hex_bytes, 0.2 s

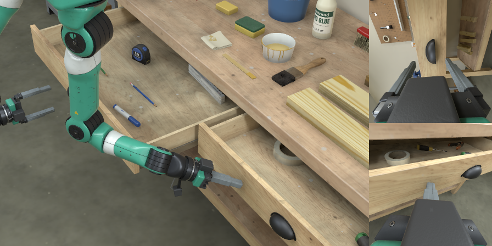R 155 1175 1177, 90 43 7, 8 0 -100, 0. L -453 1177 1574, 85 0 53, 0 100 0, 80. Base. Camera 1947, 0 63 78, 100 0 0

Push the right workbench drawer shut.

8BB73E98A8EB8167A2FFF8007F67A3800800800000800800800
